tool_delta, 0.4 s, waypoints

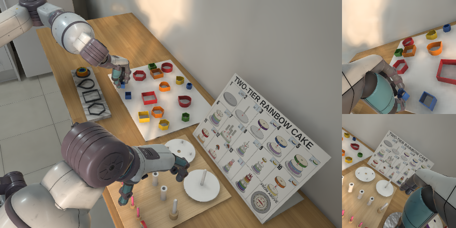R -14 583 352, 0 100 0, 84 0 54, 119, tips 21 -14 152, 30 130 154, 6 130 155. L -182 799 1005, 1 100 3, -42 3 -91, 17, tips 21 -39 153, 34 -80 155, 9 -73 152. Base. Camera 1711, 4 70 71, 100 -6 0

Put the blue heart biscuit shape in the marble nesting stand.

R500500500500500500500t500500500i500500500 L492502476500502527485t502493498i499508498m500500500 B500500500
